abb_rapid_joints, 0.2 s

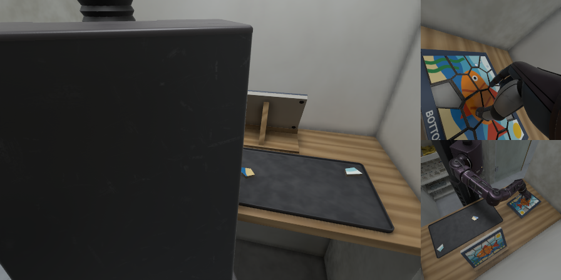R joints 82 16 -102 92 41 -64 80, 553 54 886, 4 0 -100, 98 21 4, 30, tips 13 10 104, 12 68 106, 6 37 57, -9 34 51, -18 34 46. Torso joints 667. Base. Camera -325 -34 1307, 83 -23 -50, -27 -96 0
MoveAbsJ [81.6,15.9,-102.0,91.7,41.0,-64.2,79.6], vmax, fine, tool0;
g_MoveTo 30.3;
Set_thumb [12.8,9.9,104.4];
Set_index [12.3,68.2,105.5];
Set_middle [5.7,37.4,57.3];
Set_ring [-8.5,33.9,50.8];
Set_little [-18.4,33.9,46.1];
Set_torso [666.7];
Set_base [0.0,0.0,0.0];

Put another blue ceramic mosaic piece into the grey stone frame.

MoveAbsJ [84.1,31.7,-105.8,104.4,44.1,-49.9,63.6], vmax, fine, tool0;
g_MoveTo 30.6;
Set_thumb [12.8,9.4,104.5];
Set_index [12.4,68.4,105.5];
Set_middle [5.7,37.1,60.6];
Set_ring [-8.6,34.9,53.8];
Set_little [-18.6,34.5,47.8];
